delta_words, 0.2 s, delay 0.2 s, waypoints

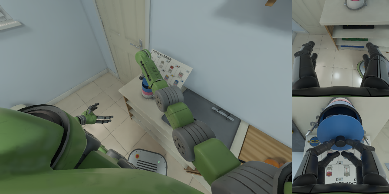R 42 577 579, 23 94 27, -77 0 64, 22, tips 18 -19 147, 18 20 146, -18 9 144, -18 -9 144. L -302 634 297, 39 68 62, 77 13 -62, 126, tips 18 74 147, 18 -74 147, -18 -74 147, -18 74 147. Base. Camera 768, 0 83 56, 100 0 0

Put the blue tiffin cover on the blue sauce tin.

R right 1 down 4 away 1 tipaway 0 close 15t500506498i500491497m500501500r500499500 L right 0 tipaway 0 B500500500
